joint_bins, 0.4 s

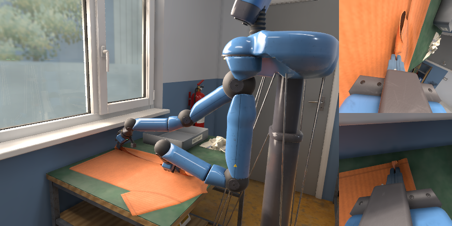R joints -13 46 42 -32 -60 35, 790 -159 39, 55 -35 -76, -28 -93 22, 3. L joints -5 -8 119 47 -106 7, 351 32 38, -10 -70 -71, -19 -68 70, 3. Torso joints 622. Base. Camera 46 1111 546, 31 -93 -20, -95 -32 2

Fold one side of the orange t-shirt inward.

128 128 128 129 128 127 120 128 128 128 128 128 128 99 128 128 128 128
